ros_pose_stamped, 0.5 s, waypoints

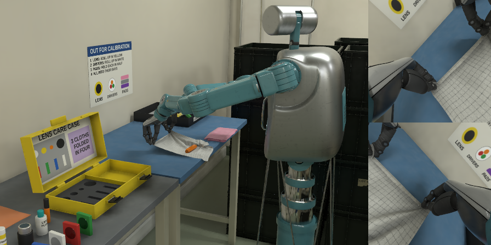R 660 -99 869, -1 0 -100, 99 10 -1, 0, tips 17 54 119, 26 47 123, 4 55 125. L 660 99 868, -1 0 -100, -99 11 1, 0, tips 16 -41 125, 22 -52 126, 6 -48 126. Base. Camera -214 1763 1462, 38 -89 -26, -92 -40 1
right_pose: {position: {x: 0.6596, y: -0.0987, z: 0.8689}, orientation: {x: -0.670, y: -0.742, z: 0.003, w: 0.002}}
right_gripper: {position: 0.0000}
right_thumb: {thumb_x: 0.0168, thumb_y: 0.0535, thumb_z: 0.1194}
right_index: {index_x: 0.0259, index_y: 0.0469, index_z: 0.1233}
right_middle: {middle_x: 0.0036, middle_y: 0.0550, middle_z: 0.1247}
left_pose: {position: {x: 0.6595, y: 0.0995, z: 0.8683}, orientation: {x: 0.667, y: -0.745, z: -0.002, w: 0.003}}
left_gripper: {position: 0.0000}
left_thumb: {thumb_x: 0.0158, thumb_y: -0.0413, thumb_z: 0.1248}
left_index: {index_x: 0.0216, index_y: -0.0520, index_z: 0.1261}
left_middle: {middle_x: 0.0055, middle_y: -0.0483, middle_z: 0.1260}
base: {forward: 0.0000, left: 0.0000, turn_left: 0.000}

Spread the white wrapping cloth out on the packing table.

right_pose: {position: {x: 0.6575, y: -0.0989, z: 0.8708}, orientation: {x: -0.670, y: -0.742, z: 0.001, w: 0.001}}
right_thumb: {thumb_x: 0.0182, thumb_y: 0.0662, thumb_z: 0.1121}
right_index: {index_x: 0.0199, index_y: 0.0368, index_z: 0.1181}
right_middle: {middle_x: 0.0044, middle_y: 0.0471, middle_z: 0.1208}
left_pose: {position: {x: 0.6574, y: 0.0996, z: 0.8702}, orientation: {x: 0.668, y: -0.745, z: 0.000, w: 0.001}}
left_thumb: {thumb_x: 0.0191, thumb_y: -0.0717, thumb_z: 0.1103}
left_index: {index_x: 0.0189, index_y: -0.0308, index_z: 0.1161}
left_middle: {middle_x: 0.0049, middle_y: -0.0369, middle_z: 0.1193}
base: {forward: -0.0032, left: 0.0000, turn_left: 0.000}
